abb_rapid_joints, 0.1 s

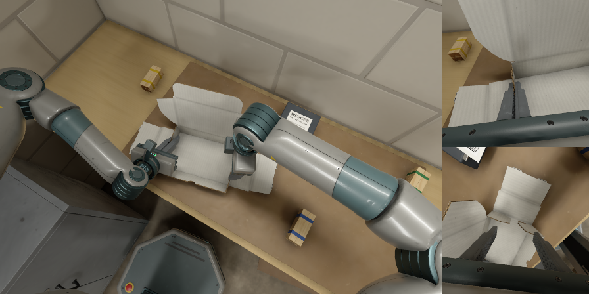R joints 98 38 -99 113 -84 77 -34, 551 -128 126, 0 14 -99, -95 -31 -5, 85. L joints 83 26 -115 132 -160 97 -63, 579 98 35, 77 3 -64, 4 -100 0, 2. Torso joints 755. Base. Camera 354 -176 764, 33 15 -93, 37 -93 -1
T_ROB_R: MoveAbsJ [98.1,38.0,-98.5,113.1,-83.8,76.6,-34.2], vmax, fine, tool0;
T_ROB_R: g_MoveTo 85.1;
T_ROB_L: MoveAbsJ [82.6,25.8,-114.8,131.8,-160.0,97.1,-63.1], vmax, fine, tool0;
T_ROB_L: g_MoveTo 2.4;
Set_torso [754.7];
Set_base [0.0,0.0,0.0];

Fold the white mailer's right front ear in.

T_ROB_R: MoveAbsJ [97.8,36.3,-99.7,112.3,-84.3,76.9,-19.6], vmax, fine, tool0;
T_ROB_L: MoveAbsJ [82.4,25.9,-114.9,131.7,-160.0,96.4,-63.2], vmax, fine, tool0;
T_ROB_L: g_MoveTo 3.0;
Set_base [-0.1,0.0,0.0];
